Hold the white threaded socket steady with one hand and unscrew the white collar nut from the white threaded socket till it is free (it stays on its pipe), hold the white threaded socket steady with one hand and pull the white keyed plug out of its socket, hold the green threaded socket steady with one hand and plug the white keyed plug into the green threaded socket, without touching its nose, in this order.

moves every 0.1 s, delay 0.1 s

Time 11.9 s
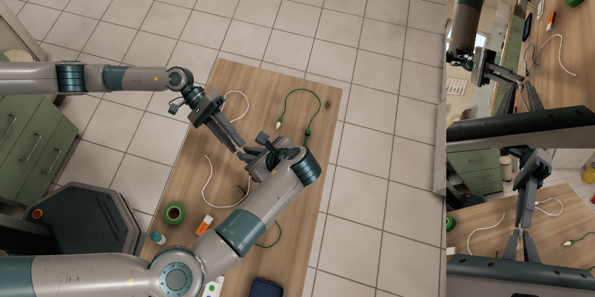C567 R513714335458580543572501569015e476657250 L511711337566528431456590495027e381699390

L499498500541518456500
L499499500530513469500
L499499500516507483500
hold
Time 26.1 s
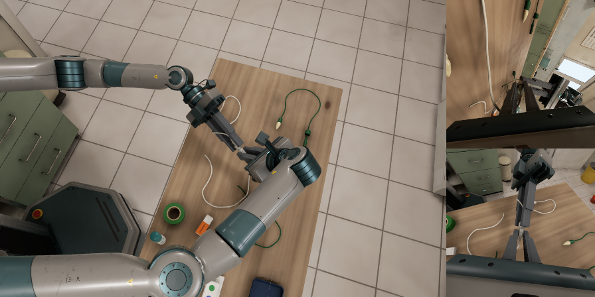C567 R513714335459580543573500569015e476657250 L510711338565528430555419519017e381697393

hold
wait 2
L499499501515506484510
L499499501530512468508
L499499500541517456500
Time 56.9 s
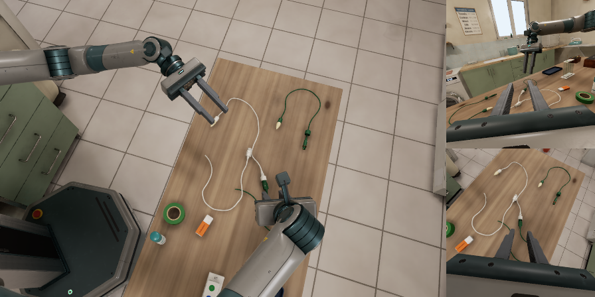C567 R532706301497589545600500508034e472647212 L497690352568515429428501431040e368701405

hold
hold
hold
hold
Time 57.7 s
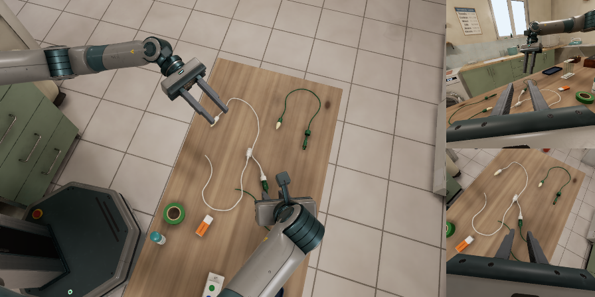C567 R532706301496589545600500508034e472647212 L497690352568515429428501431040e368701405

done
